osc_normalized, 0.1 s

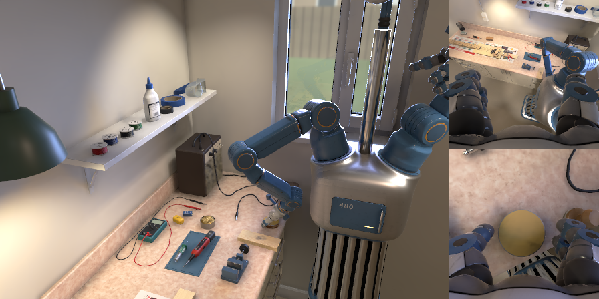R 13 -350 38, -34 -48 -81, -89 44 11, 87, tips 0 -55 116, 15 54 118, -15 55 118. L 283 110 788, 19 -82 -55, -96 -28 9, 115, tips 0 72 116, 15 -71 117, -15 -71 117. Camera 1314 -53 1001, -84 -34 -42, -36 93 -3

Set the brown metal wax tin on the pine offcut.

[-0.004, -0.002, -0.016, 0.000, 0.000, 0.000, -0.51, 0.000, 0.000, 0.000, 0.000, 0.000, 0.000, 0.000, 0.000, 0.000, 0.000, 0.000, 0.000, 0.000, 0.000, 0.000, -1.00, 0.000, 0.000, 0.000, 0.000, 0.000, 0.000, 0.000, 0.000, 0.000]
